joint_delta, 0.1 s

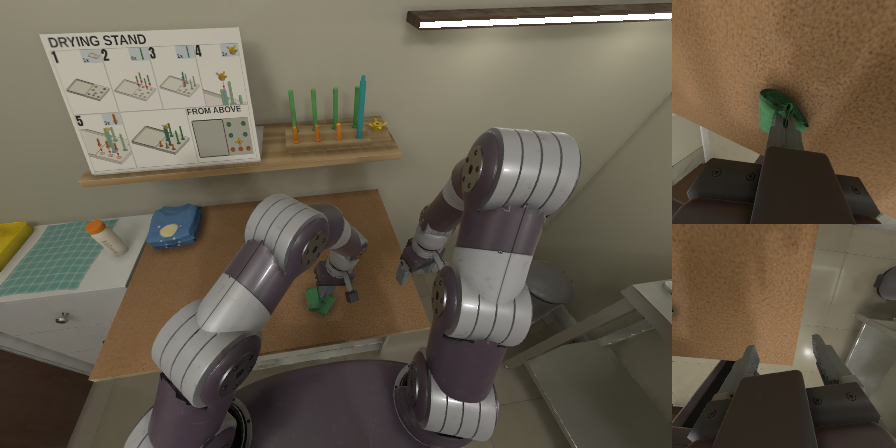R joints 18 29 -9 136 1 24 -35, 354 -283 908, 0 0 -100, 29 -96 0, 77. L joints -43 38 17 92 -18 47 60, 367 -31 850, -1 32 -95, 5 -95 -32, 5. Torso joints 664. Base. Camera 20 -14 1538, 65 -10 -75, -15 -99 0

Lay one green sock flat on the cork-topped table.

R498499503498492495419500 L488523499479494508511515 B500500500
